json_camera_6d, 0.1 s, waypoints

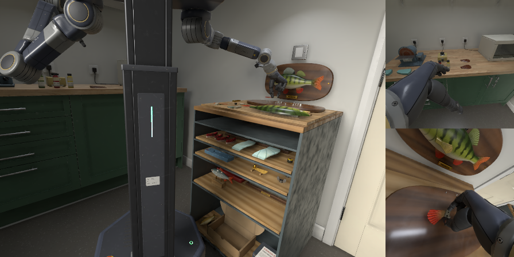R 482 -193 1092, -4 96 26, 96 -4 27, 9, tips 15 31 124, 15 65 125, 6 45 63, -10 43 56, -22 42 51. L -586 -436 949, 20 59 78, 79 38 -48, 96, tips 15 12 123, 21 -106 124, 4 -106 125, -13 -107 122, -28 -104 102. Base. Camera 1010, 4 -96 -26
{"right": {"position": [0.482, -0.193, 1.092], "rotation": [-0.270, -0.264, 0.926, 0.962, -0.036, 0.270], "gripper": 0.009, "thumb": [0.015, 0.031, 0.124], "index": [0.015, 0.065, 0.125], "middle": [0.006, 0.045, 0.063], "ring": [-0.010, 0.043, 0.056], "little": [-0.022, 0.042, 0.051]}, "left": {"position": [-0.586, -0.436, 0.949], "rotation": [0.579, -0.715, 0.393, 0.791, 0.377, -0.482], "gripper": 0.096, "thumb": [0.015, 0.012, 0.123], "index": [0.021, -0.106, 0.124], "middle": [0.004, -0.106, 0.125], "ring": [-0.013, -0.107, 0.122], "little": [-0.028, -0.104, 0.102]}, "base": [0.000, 0.000, 0.000]}

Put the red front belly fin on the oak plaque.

{"right": {"position": [0.501, -0.190, 1.081], "rotation": [-0.097, -0.263, 0.960, 0.995, 0.010, 0.103], "gripper": 0.000, "thumb": [0.016, 0.044, 0.121], "index": [0.017, 0.052, 0.121], "middle": [0.006, 0.044, 0.064], "ring": [-0.010, 0.043, 0.056], "little": [-0.022, 0.042, 0.051]}, "left": {"position": [-0.585, -0.436, 0.949], "rotation": [0.579, -0.715, 0.392, 0.792, 0.377, -0.481], "gripper": 0.096, "thumb": [0.015, 0.012, 0.123], "index": [0.021, -0.106, 0.124], "middle": [0.004, -0.106, 0.125], "ring": [-0.013, -0.107, 0.122], "little": [-0.028, -0.104, 0.102]}, "base": [0.000, 0.000, 0.000]}
